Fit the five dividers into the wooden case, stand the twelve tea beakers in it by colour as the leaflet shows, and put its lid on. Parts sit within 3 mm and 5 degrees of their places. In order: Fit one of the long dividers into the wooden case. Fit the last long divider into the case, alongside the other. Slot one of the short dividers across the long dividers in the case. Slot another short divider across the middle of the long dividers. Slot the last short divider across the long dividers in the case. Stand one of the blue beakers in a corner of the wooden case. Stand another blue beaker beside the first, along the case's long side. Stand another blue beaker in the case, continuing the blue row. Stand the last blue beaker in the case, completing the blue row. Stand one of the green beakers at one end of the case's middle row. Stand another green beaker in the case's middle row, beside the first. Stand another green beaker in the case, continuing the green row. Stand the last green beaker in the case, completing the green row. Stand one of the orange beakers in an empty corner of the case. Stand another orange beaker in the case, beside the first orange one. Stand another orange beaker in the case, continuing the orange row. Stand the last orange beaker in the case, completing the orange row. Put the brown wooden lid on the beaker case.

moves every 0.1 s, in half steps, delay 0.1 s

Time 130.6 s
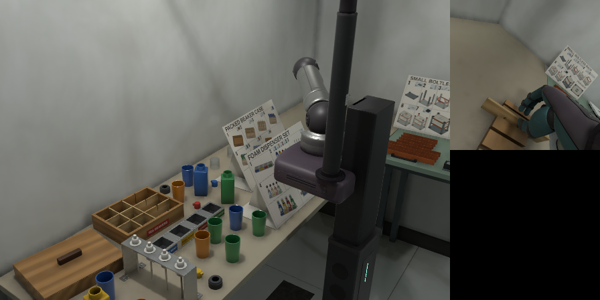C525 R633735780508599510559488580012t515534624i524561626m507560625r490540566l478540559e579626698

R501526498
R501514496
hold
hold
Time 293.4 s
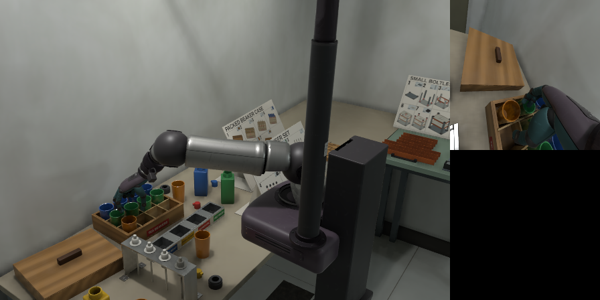C525 R419722606500600503400500493057t515511625i524582625m506583625r490540566l478539560e466632533

R566476617498512501500e507500590
R567482620498512501500e510510593
R567486622500512500500
R569492622500514500500
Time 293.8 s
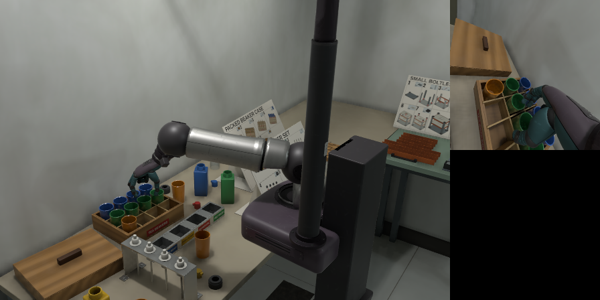C525 R429718625500600501400500499057t515511625i524582625m506583625r490540566l478539560e467631547

R567494620498514499500
R569496620498514499500
R567498622500512500500e537522602
R567500620500512500500e541532602
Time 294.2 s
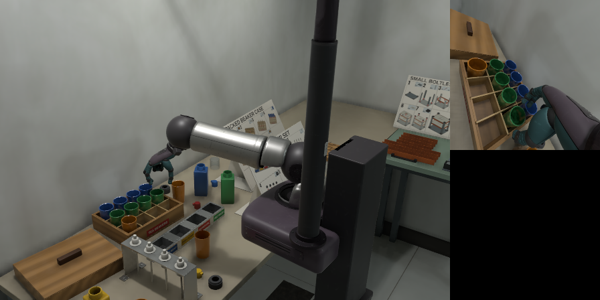C525 R440718646500600500400500507057t515511625i524582625m506583625r490540566l478539560e470633563

R565506613499510502500
R556508595
R541510568499504502500
R526510541
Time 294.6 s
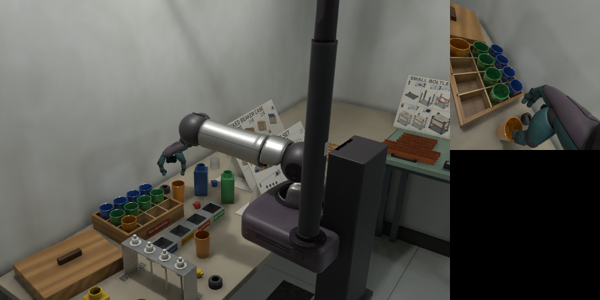C525 R450719664500600500401500512057t515511625i524582625m506583625r490540566l478539560e478638580

R515510521500502500500
R507510510
R505508506
hold
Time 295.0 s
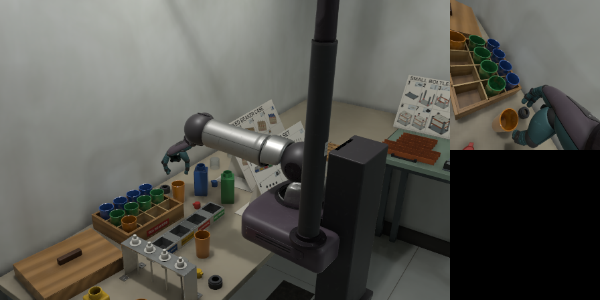C525 R452721668500600499401500513057t515511625i524582625m506583625r490540566l478539560e481640585

R502502501
hold
hold
hold
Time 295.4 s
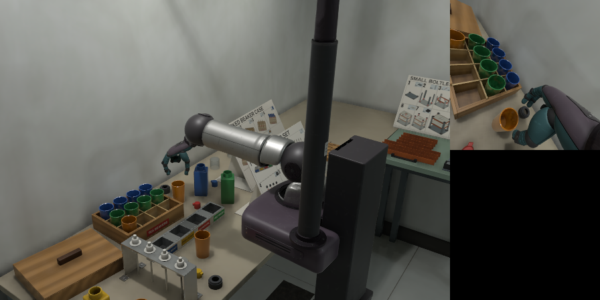C525 R452721669500600500401500513057t515511625i524582625m506583625r490540566l478539560e482641586

R503508490t500496500i500504500m500504500
R504518485
R504534480
R505544483
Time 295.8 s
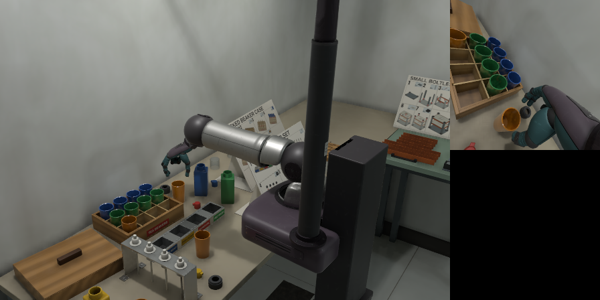C525 R452723667500600500401500513063t515508625i524586625m506586625r490540566l478539560e481641585

R503550488
R502546494
R501536498
R502524499502500501500
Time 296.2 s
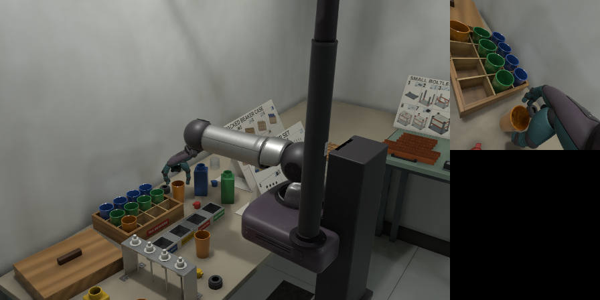C525 R452731666500600500401500513064t515507625i524586625m506587625r490540566l478539560e481645585

hold
hold
hold
hold
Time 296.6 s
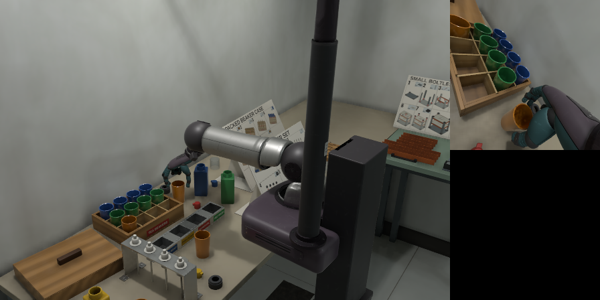C525 R453734666500600500401500513064t515507625i524586625m506587625r490540566l478539560e481646585

hold
Rt500504500i500495500m500495500
hold
Rt500504500i500495500m500495500
